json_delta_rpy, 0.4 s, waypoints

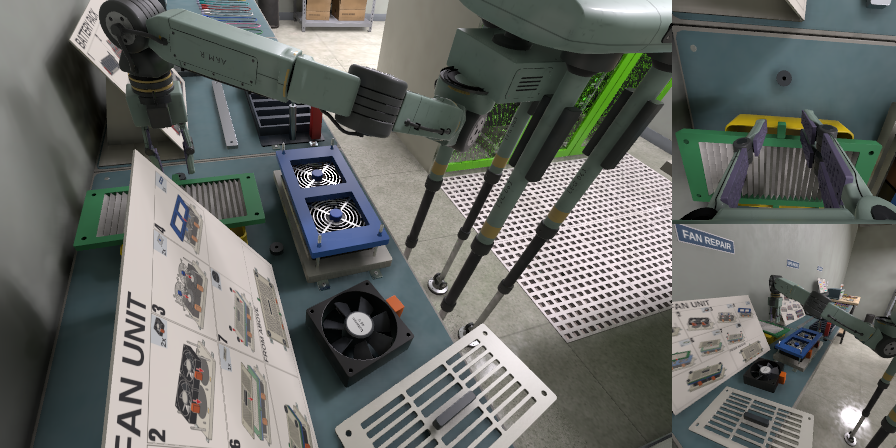R 849 -8 88, 0 0 -100, -100 -6 0, 43. Base. Camera 768 623 513, -29 -65 -70, -94 31 9

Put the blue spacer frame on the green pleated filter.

{"arm": {"position": {"x": -77.0, "y": 34.7, "z": 49.5}, "rotation": {"roll": -0.2, "pitch": 0.3, "yaw": 27.2}}, "base": {"forward": -0.2, "left": -0.1, "turn_left": 0.0}}
